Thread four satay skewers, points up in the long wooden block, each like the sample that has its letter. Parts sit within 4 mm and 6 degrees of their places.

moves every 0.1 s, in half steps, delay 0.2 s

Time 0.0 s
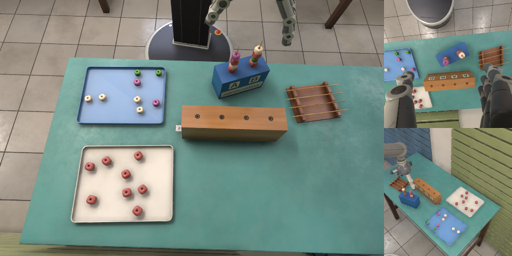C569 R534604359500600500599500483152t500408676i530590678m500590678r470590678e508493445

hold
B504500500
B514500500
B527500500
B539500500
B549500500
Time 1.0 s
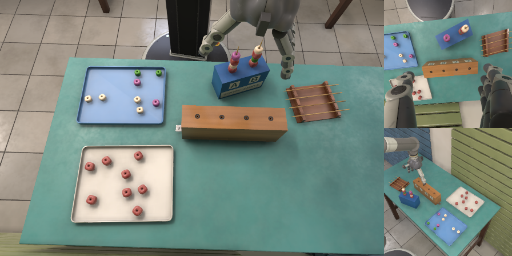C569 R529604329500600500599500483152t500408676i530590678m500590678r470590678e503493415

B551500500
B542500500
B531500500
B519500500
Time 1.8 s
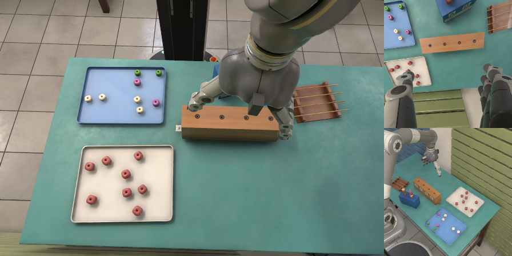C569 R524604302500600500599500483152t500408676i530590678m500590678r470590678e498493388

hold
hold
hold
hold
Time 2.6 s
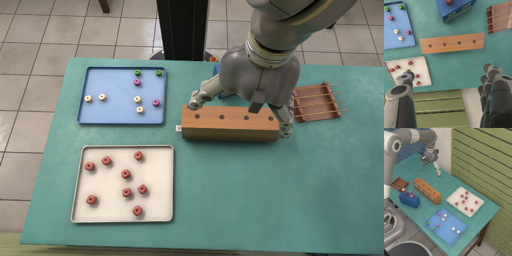C569 R524604302500600500599500483152t500408676i530591678m500590678r470591678e498493388

Ri500528483r500528483
Ri500521485r500521485
hold
hold
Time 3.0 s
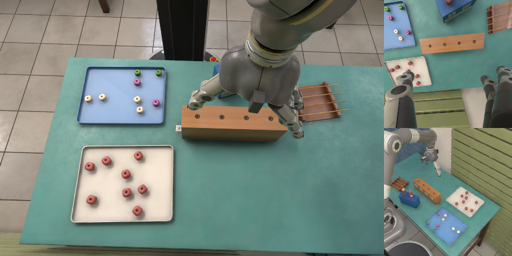C569 R524604302500600500599500483152t500407676i530620661m500590678r470620661e498493388

hold
R520484515497484499500t500503500m500498500
R543472534494468501500t500511500m500489500
R563484551491458499500t500512500m500488500
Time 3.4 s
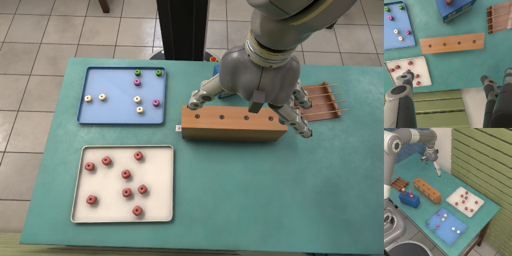C569 R526603303500600499599499488152t500408676i530624657m500590678r470624657e498492390

R576510561490450498500t500510499m500489499
R579530562492448497500t500508499m500490499
R579540562492448497500t500507500m500489500
R575546559491448495500t500507500m500488500
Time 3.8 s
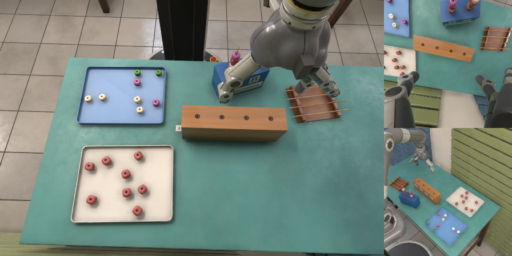C569 R542604316503600493597499524130t500421676i530624657m500574678r470624657e500488398

R573550558492448492500t500507500m500488500
R570554557492448492500t500507500m500488500
R569558555492448492500t500508500m500488500
R568560551494448492500t500508499m500488500
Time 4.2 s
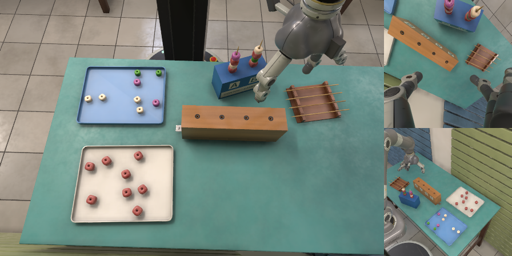C569 R558615329510599489579498561107t500429676i530624657m500560678r470624657e502488399

R565564550496450491500t500509500m500488500
R563566549497450488500t500509500m500488500
R562570547497448488500t500510500m500488500
R558574545497448488500t500510500m500488500
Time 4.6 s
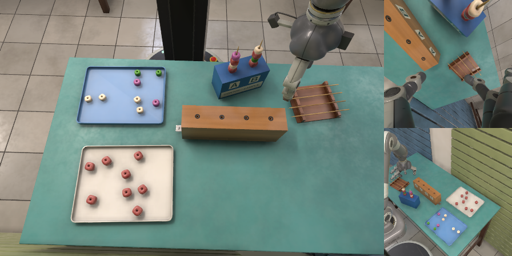C569 R573629341520598492549497587084t500438676i530624657m500546678r470624657e505493391

R555578542500448489500t500510500m500488500
R552582539500448489500t500510500m500488500
R547584534502450488500t500511500m500488500
R537576525502458490500t500512500m500488500
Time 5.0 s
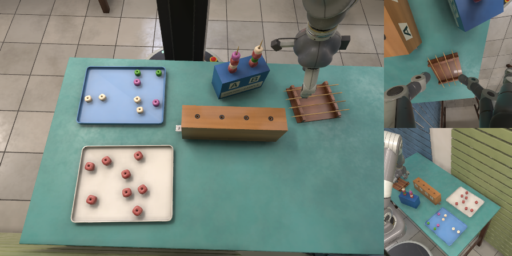C569 R586647351529596501509496599059t500449676i530624657m500531678r470624657e508505376

R525562518501466491500t500512500m500488500
R510534509499482494500t500512500m500495500e501536471
R501510502t500513500m500495500e501510493
R500500500500500500500t500513500m500497500e500502500
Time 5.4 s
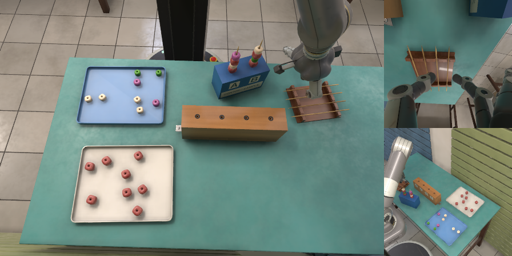C569 R592660355533594510483495598033t500462676i530624657m500518678r470624657e510518365

Rt500513500m500497500e500502500
Rt500513500
Rt500505498i500499501m500491497r500499501
Rt500503500i500500499m500499500r500500499
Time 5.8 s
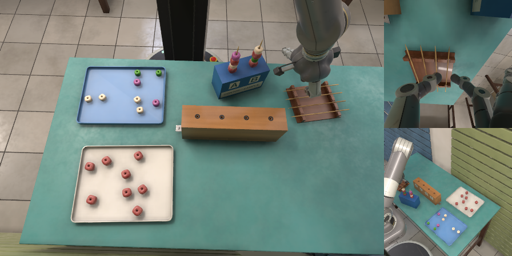C569 R593660355533594510483495598015t500477676i530624657m500516678r470624657e510518365

R500510500t500505498i500499501m500494498r500499501
R498530501t500511497i500495504m500488495r500495504
R499542503t500501500i500501499m500501500r500501499
R500544500t500500501m500507502
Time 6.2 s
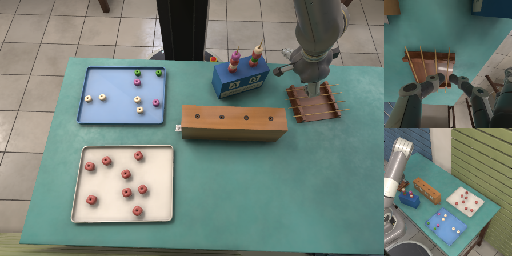C569 R592663355533594510483495598002t500483675i530623658m500508676r470623658e511520364

R500532500t500501502m500501503
R499514503m500499502
Rt500504501m500496501
Rt500505500m500496500
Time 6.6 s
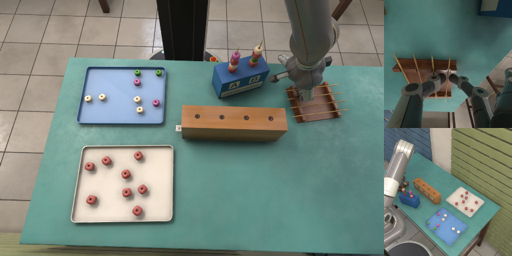C569 R593670355533594510483495598002t500485676i530624657m500510678r470624657e513525361

R498502501502500499500t500502499i500500501m500497498r500500501
R498502501t500503498i500495504m500494497r500495504
R497484499500500504500i500493506r500493506
R495452498498500510500t500504499i500493506m500493498r500493506
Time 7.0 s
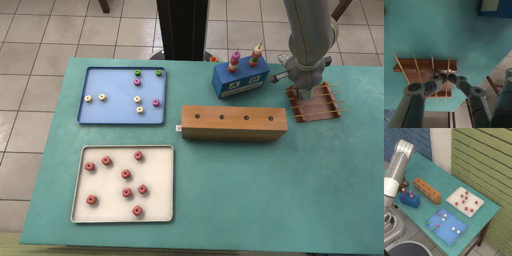C569 R592670355533594511483495598000t500486676i530624657m500509678r470624657e512525361

R484424494497500519500e511434552
R466410486496500530500m500494498
R455410480494500537500i500502498r500502498
R447416477494500542500i500501499r500501499
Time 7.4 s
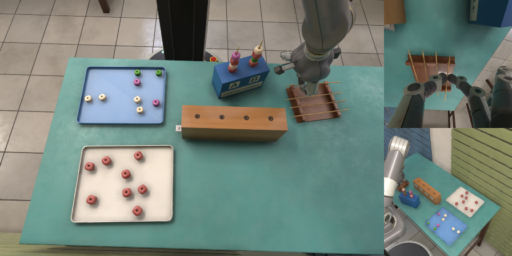C569 R588655354520598508484495599000t500486676i530615665m500509678r470615665e515512372

R439420474494500542500
R434424472494500542500
R431428471493502544500
R430432469493502544500
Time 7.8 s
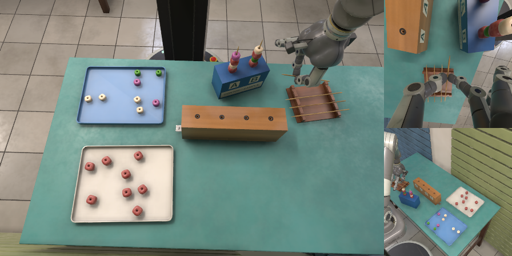C569 R574638348491600503485495599000t500486676i530612667m500509678r470612667e517502383

R427436468495500544500
R423440468495500544500
R420442467493502544500
R420446467493502544500
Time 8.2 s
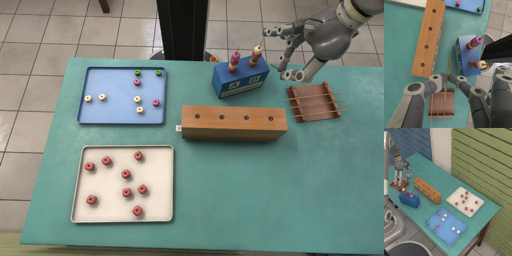C569 R557623341461592499487496599000t500486676i530612667m500509678r470612667e521500389

R418450466495502544500
R415454465495502544500
R413458464495500544500
R411464464495500544500
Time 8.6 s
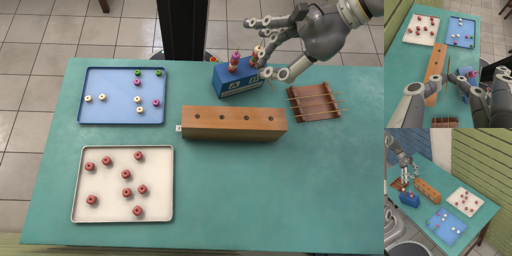C569 R538611333435576496489497599000t500486676i530612667m500509678r470612667e524501390

R408472463495502544500
R405482460495502544500
R414498463496500541500
R431516471495500535500
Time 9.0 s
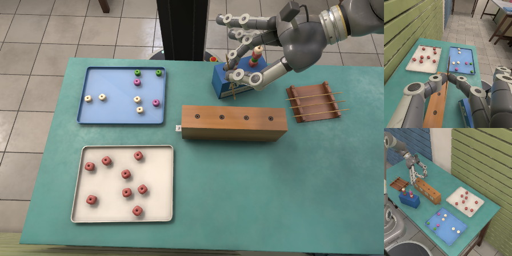C569 R518604325415552494491497600000t500486676i530612667m500509678r470612667e528505388

R455520482497500523500
R482510493498500512500
R496502500
hold
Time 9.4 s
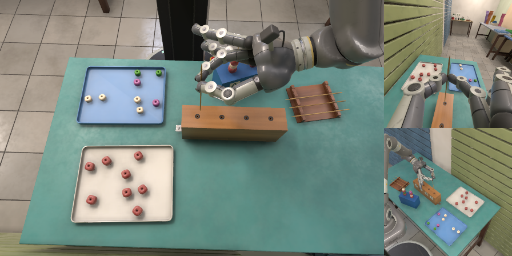C569 R507607321407536494492498600000t500486676i530612667m500509678r470612667e533511383

hold
R498512501
R495524504
R495530504
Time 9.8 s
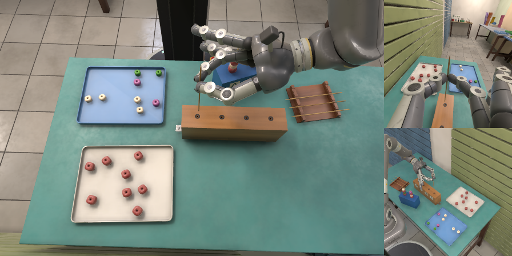C569 R507608321407536493492498600000t500486676i530612667m500509678r470612667e533512383

R499530503
R500528500
R500526500
R498522501
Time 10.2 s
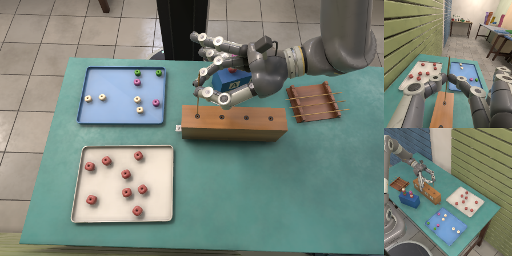C569 R507614321407536493492498600000t500486676i530612667m500509678r470612667e535516380

R498520501
R500528500
R502542499
R502564499
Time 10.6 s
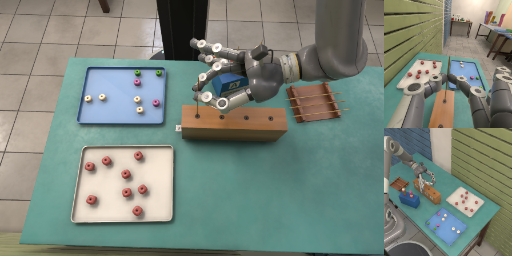C569 R507620322407536493492498600000t500486676i530612667m500509678r470612667e536519378

R502578499503500501500
R501574497
R501560497501498502500t500503499m500496499
R501534502t500501500i500501499m500499500r500501499
